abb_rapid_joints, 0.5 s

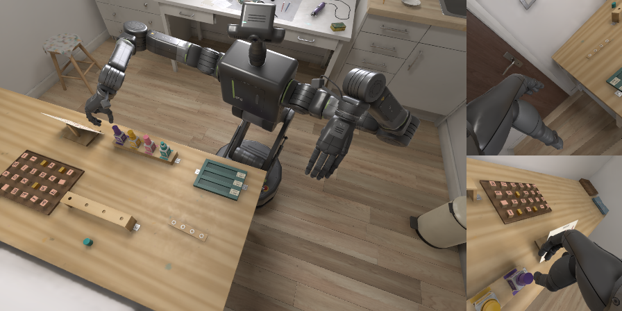R joints 138 70 -120 106 67 -89 82, 500 -451 162, 0 0 -100, 64 -77 0, 31, tips 15 24 125, 24 70 125, 6 70 126, -10 40 66, -21 39 60. L joints 154 79 -90 118 101 -104 40, 349 351 336, 0 0 -100, -100 0 0, 96, tips 15 12 123, 21 -106 124, 4 -106 125, -13 -107 122, -28 -104 102. Torso joints 189. Base. Camera 797 314 901, -48 -26 -84, -50 86 2
T_ROB_R: MoveAbsJ [138.4,70.5,-120.4,106.0,67.3,-88.8,82.0], vmax, fine, tool0;
T_ROB_R: g_MoveTo 30.7;
T_ROB_R: Set_thumb [14.8,24.1,124.6];
T_ROB_R: Set_index [24.2,69.6,125.4];
T_ROB_R: Set_middle [5.9,70.0,125.5];
T_ROB_R: Set_ring [-10.2,40.3,66.1];
T_ROB_R: Set_little [-21.0,38.7,59.7];
T_ROB_L: MoveAbsJ [153.5,79.0,-89.8,118.0,101.4,-103.8,40.4], vmax, fine, tool0;
T_ROB_L: g_MoveTo 96.0;
T_ROB_L: Set_thumb [15.1,12.0,123.1];
T_ROB_L: Set_index [21.1,-105.7,124.2];
T_ROB_L: Set_middle [4.0,-106.2,125.3];
T_ROB_L: Set_ring [-12.5,-106.9,121.5];
T_ROB_L: Set_little [-28.1,-104.4,102.2];
Set_torso [189.2];
Set_base [0.0,0.0,0.0];

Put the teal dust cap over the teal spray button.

T_ROB_R: MoveAbsJ [138.3,70.9,-120.4,105.9,67.2,-88.5,81.6], vmax, fine, tool0;
T_ROB_R: g_MoveTo 30.9;
T_ROB_R: Set_thumb [14.6,24.1,124.5];
T_ROB_R: Set_index [24.2,69.7,125.3];
T_ROB_R: Set_middle [5.9,70.2,125.6];
T_ROB_R: Set_ring [-10.3,40.3,66.1];
T_ROB_R: Set_little [-20.6,38.8,59.9];
T_ROB_L: MoveAbsJ [153.6,78.4,-89.7,118.1,101.6,-103.8,41.0], vmax, fine, tool0;
Set_base [0.1,-25.7,3.3];
